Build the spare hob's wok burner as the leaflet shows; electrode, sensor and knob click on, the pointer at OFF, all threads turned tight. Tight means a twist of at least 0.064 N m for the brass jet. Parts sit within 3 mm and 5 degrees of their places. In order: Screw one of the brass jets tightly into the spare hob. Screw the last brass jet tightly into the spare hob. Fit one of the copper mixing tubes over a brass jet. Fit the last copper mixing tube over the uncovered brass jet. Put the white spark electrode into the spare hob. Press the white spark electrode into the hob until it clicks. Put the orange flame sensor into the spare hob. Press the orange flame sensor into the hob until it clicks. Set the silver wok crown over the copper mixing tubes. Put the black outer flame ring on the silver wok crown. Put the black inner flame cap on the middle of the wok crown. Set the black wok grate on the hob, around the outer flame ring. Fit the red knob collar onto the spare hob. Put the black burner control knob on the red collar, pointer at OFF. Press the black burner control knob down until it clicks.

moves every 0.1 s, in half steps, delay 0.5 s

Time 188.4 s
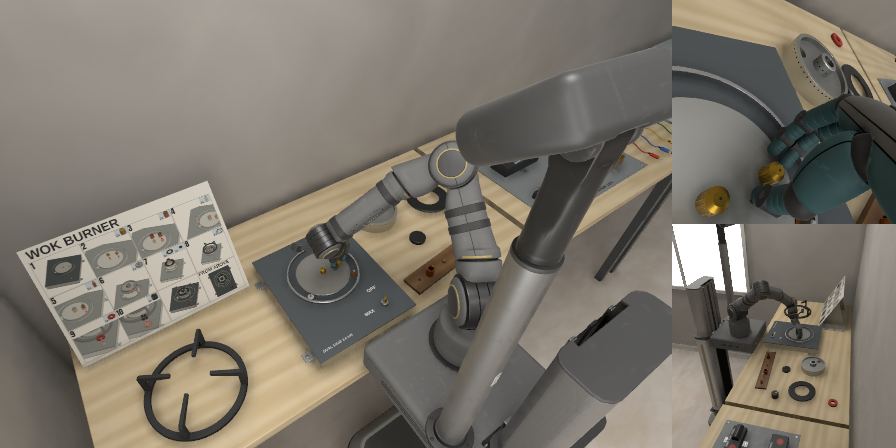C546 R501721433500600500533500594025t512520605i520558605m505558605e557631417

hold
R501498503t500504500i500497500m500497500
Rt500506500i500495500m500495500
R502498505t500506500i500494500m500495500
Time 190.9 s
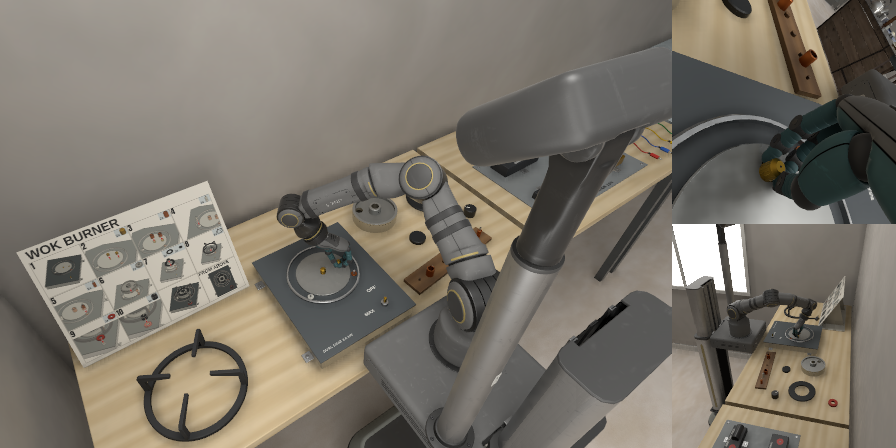C546 R500722432500600500599500490000t504537601i521548605m503545603e545644422

Rt510504499i497493497m500495497
Rt510501501i497494498m500496498
Rt510497502i498495498m500498499
Rt509496502i498496498m500499499
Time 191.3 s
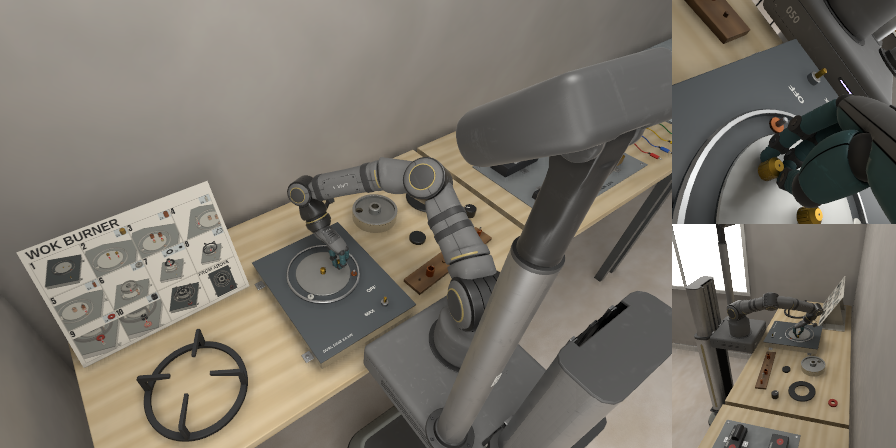C546 R500721432501600500563499423000t504542600i522548605m504546604e548647425

Rt509495502i498496498m500500499
Rt509490503i499501499m500504500
R504500506t508484504i499505500m500509501
R508500502t507485503i499506500m500510501
R508498497t503489501i499506500m501509501
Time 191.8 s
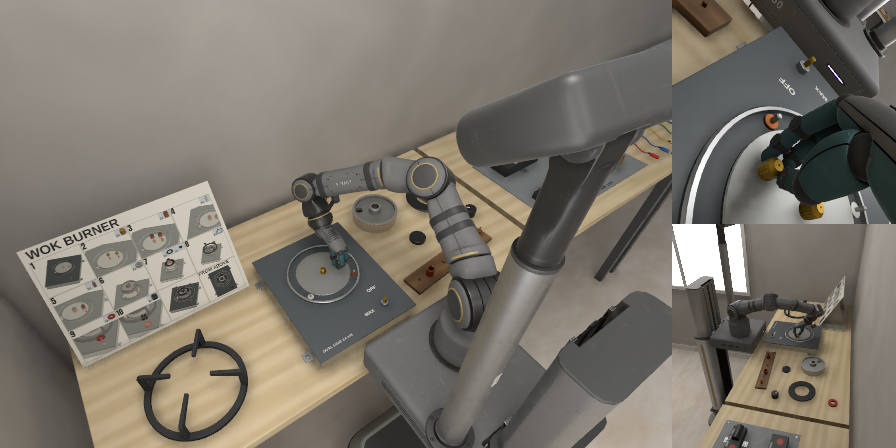C546 R500721433501600499557499418000t504541600i521549606m505547604e550648426

R505496498m500504500
R503496499t501496500i500501500m500501500
Rt500499500
hold
